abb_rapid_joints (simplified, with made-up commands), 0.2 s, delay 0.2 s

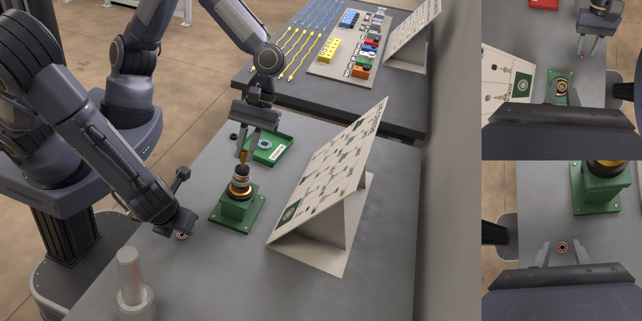R joints 5 36 -4 115 23 33 61, 409 -141 43, 0 50 -87, 100 0 0, 44. L joints -34 38 -27 90 31 57 85, 497 5 189, 0 -50 -87, -100 0 0, 17. Torso joints 482. Base. Camera 715 -659 747, -25 73 -64, 92 38 8
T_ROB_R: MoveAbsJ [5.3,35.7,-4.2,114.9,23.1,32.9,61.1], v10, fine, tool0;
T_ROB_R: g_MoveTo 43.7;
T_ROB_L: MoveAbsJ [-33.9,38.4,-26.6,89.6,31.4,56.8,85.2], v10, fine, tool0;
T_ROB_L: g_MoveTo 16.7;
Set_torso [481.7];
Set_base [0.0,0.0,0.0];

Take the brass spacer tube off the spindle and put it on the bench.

T_ROB_R: MoveAbsJ [-0.9,28.4,-6.9,113.4,20.4,41.0,68.8], v200, fine, tool0;
T_ROB_R: g_MoveTo 53.7;
T_ROB_L: MoveAbsJ [-36.2,33.5,-28.4,86.6,28.0,63.8,89.7], v150, fine, tool0;
T_ROB_L: g_MoveTo 0.3;
